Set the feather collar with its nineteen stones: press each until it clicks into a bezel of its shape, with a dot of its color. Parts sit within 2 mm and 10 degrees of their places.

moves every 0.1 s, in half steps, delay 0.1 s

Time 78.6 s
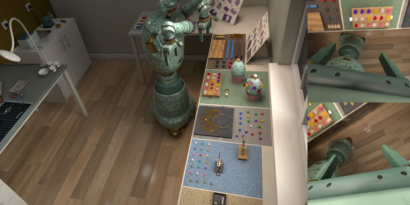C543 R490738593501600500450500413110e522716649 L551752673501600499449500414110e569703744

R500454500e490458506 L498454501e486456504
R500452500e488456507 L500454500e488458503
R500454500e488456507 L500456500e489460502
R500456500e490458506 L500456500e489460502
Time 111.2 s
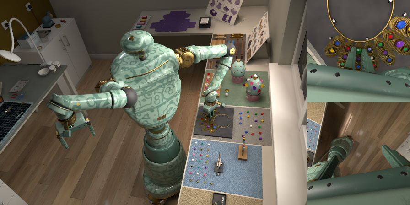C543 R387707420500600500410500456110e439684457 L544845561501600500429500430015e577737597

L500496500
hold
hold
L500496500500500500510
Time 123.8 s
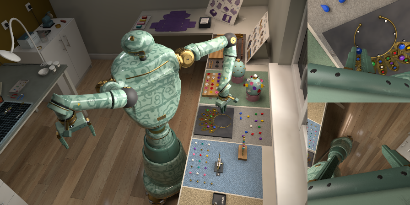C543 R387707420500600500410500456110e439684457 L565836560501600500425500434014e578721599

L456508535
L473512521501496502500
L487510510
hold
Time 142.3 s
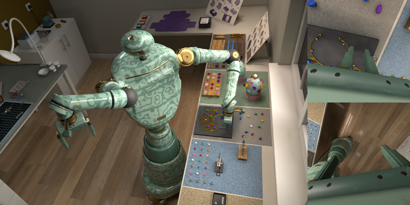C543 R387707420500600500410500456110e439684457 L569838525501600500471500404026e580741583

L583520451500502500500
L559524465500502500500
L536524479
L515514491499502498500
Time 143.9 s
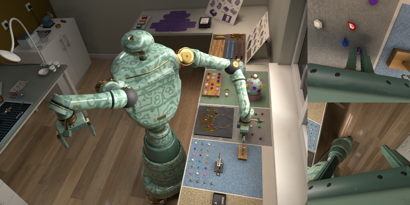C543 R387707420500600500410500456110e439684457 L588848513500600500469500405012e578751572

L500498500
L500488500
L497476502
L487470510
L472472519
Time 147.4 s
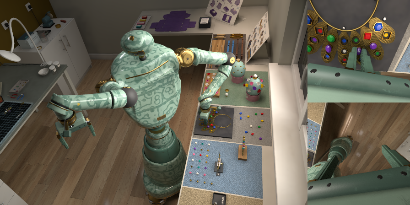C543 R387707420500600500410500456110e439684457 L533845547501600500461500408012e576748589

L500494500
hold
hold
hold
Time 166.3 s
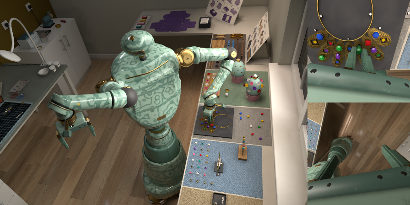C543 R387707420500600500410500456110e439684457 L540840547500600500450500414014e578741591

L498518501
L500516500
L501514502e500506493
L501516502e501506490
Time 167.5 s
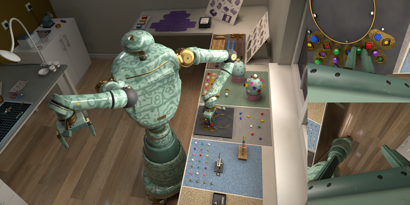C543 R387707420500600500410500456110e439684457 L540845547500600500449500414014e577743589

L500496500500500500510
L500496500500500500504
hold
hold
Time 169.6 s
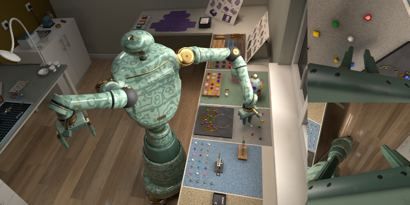C543 R387707420500600500410500456110e439684457 L600841533500600500405500470027e580738584

L519514496501508497500
hold
hold
hold
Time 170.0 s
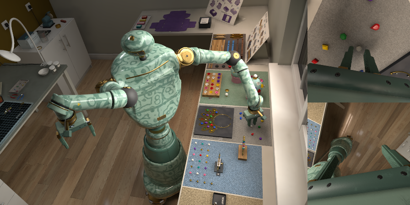C543 R387707420500600500410500456110e439684457 L605844532500600500403500477027e580741581

L498508501500500500497
L498518501
L498520501
L501514502
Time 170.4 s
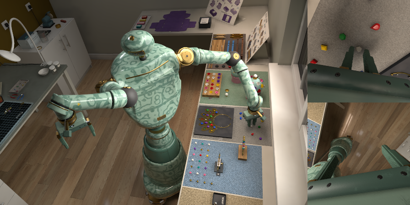C543 R387707420500600500410500456110e439684457 L605846532500600500403500477024e580742580

L501508502
hold
hold
L498500501500500500476
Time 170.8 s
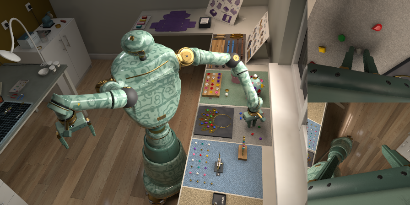C543 R387707420500600500410500456110e439684457 L605848532500600500403500477024e580744579

hold
L500500500
hold
L500498500
L500488500
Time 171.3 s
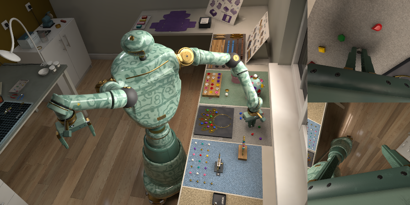C543 R387707420500600500410500456110e439684457 L605848532500600500403500477014e580744579

L498476501
L485472506500502500500
L468474512500506500500
L441476521500512500500
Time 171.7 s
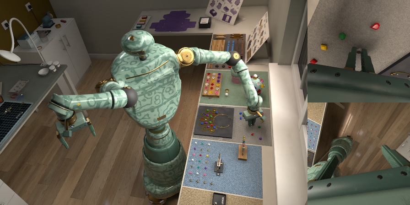C543 R387707420500600500410500456110e439684457 L604844533501600500403501478014e580741582

L415474529500518500500
L398474535499520503500
L391476536499522503500
L390482537501522502500
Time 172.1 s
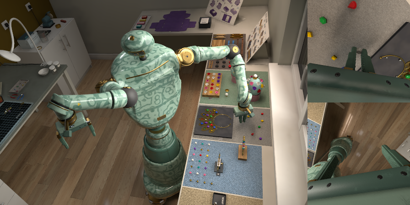C543 R387707420500600500410500456110e439684457 L588839538501600499401501489014e580733590

L388484538501522502500
L390488537501522502500
L390492537500522500500
L391494539500522500500
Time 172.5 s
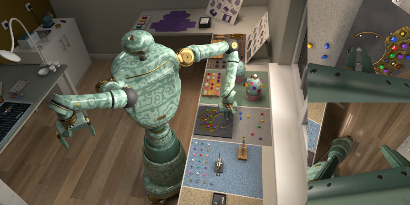C543 R387707420500600500410500456110e439684457 L566836545500600500400500505014e579729594

L391498539501522502500
L402502535501520502500
L415506529500518500500
L438510521500512500500
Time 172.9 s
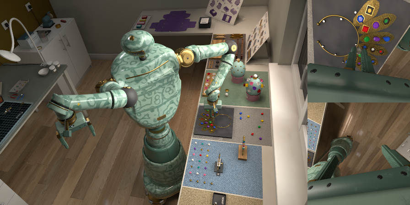C543 R387707420500600500410500456110e439684457 L544835553500600500402500520014e578733595

L460512512501508502500
L482508506
L495504503
hold
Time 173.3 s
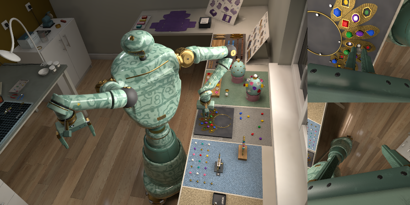C543 R387707420500600500410500456110e439684457 L534838556500600500404500527014e577738594

hold
L501512502e501506490
L501526502499500498500
L501528502
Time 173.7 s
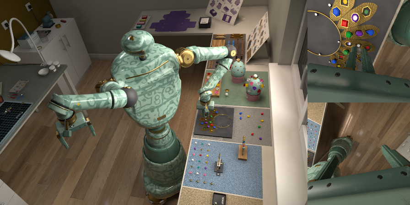C543 R387707420500600500410500456110e439684457 L534839556500600500404500527014e577739593

L499522503
L500518500
L500516500
L500514500
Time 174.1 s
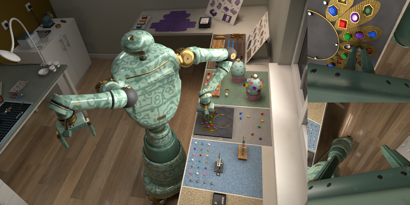C543 R387707420500600500410500456110e439684457 L534844556501600500404501527014e577742592

L498516501
hold
hold
L498506501
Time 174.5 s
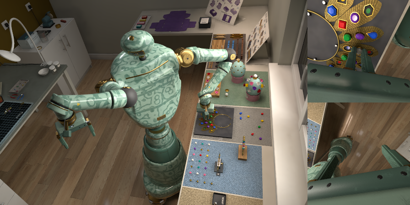C543 R387707420500600500410500456110e439684457 L534845556501600500404501527014e577743592

L498498501
L498496501
hold
hold
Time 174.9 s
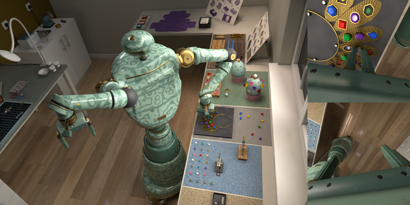C543 R387707420500600500410500456110e439684457 L534845556501600500404501527014e577743592

L498496501500500500510
L498496501498500501504
hold
L501498502500500500500
L501496502
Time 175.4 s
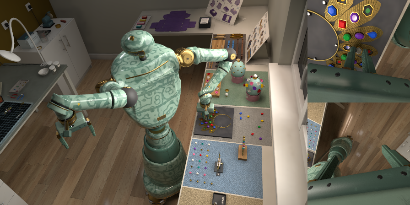C543 R387707420500600500410500456110e439684457 L534844556500600499404501527018e577742592

L500486500
L502476499
L515476498500498500500
L531480498500496500507
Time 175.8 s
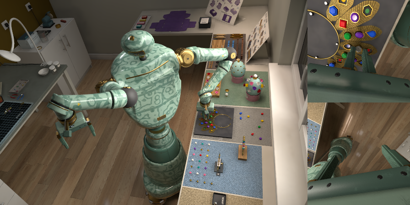C543 R387707420500600500410500456110e439684457 L534842556501600499404501527018e577741593

L558484496500494500500
L582486493500492500500
L600490492500490500500
L607494492500488500500
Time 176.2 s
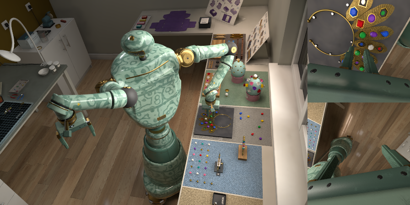C543 R387707420500600500410500456110e439684457 L545838556500600500403500523025e578732595

L608500494500488500500
L609504491500488500500
L608510490500488500500
L607512492500488500500
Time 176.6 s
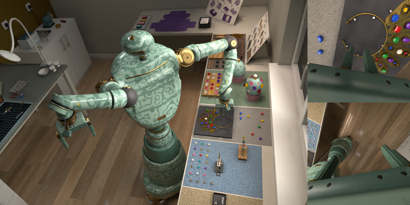C543 R387707420500600500410500456110e439684457 L568838554500600500401500514025e579725597

L596516494500490500500
L582518493499492498500
L560520495499494498500
L538520498
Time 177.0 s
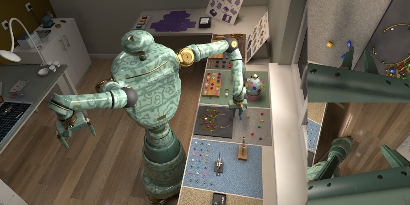C543 R387707420500600500410500456110e439684457 L588841552500600499400500506025e579728595

L516514500502498499500
hold
hold
hold
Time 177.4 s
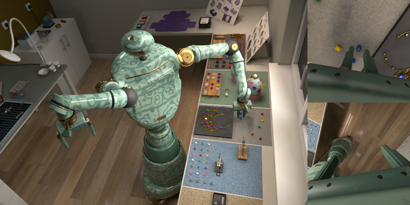C543 R387707420500600500410500456110e439684457 L593844552500600500400500505025e579731593

hold
L501508502
L501516502500498500500
L498518501
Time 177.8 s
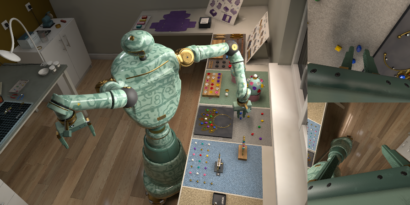C543 R387707420500600500410500456110e439684457 L593845552500600500400500505025e579731593

L498514501
L500510500
L500504500500500500475
hold
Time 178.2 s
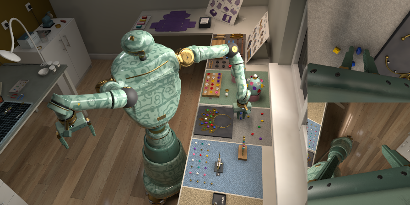C543 R387707420500600500410500456110e439684457 L593848552500600500400500504025e579734592

hold
hold
L500498500
L500486500
L498474501500498500500
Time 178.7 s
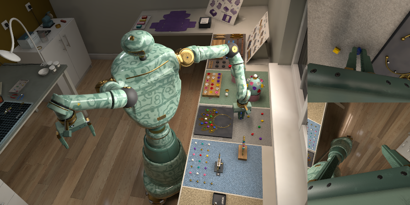C543 R387707420500600500410500456110e439684457 L593848552500600500400500504012e579734592

L485470502500488500500
L464470503500476500500
L435470504500454500500
L408468506500434500500
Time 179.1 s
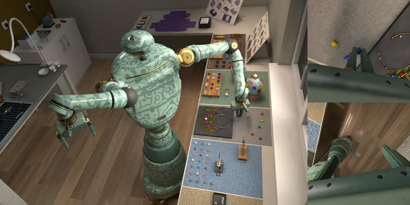C543 R387707420500600500410500456110e439684457 L588842552501600500400501491011e579729594

L389472505500418500500
L382476505500412500500
L380482506498410501500
L383488507498412501500
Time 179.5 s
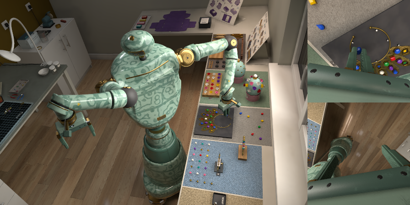C543 R387707420500600500410500456110e439684457 L566836553501600500421501439011e579725597

L394496505501418502500
L407502504501430502500
L434510502500448500500
L459514501500468500500
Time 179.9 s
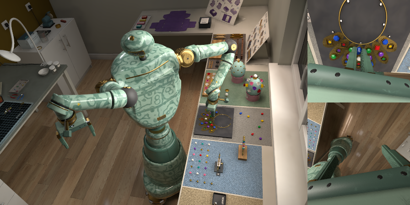C543 R387707420500600500410500456110e439684457 L545836554500600500463500407011e578731596

L480512502500484500500
hold
hold
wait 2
L500512500500502500500
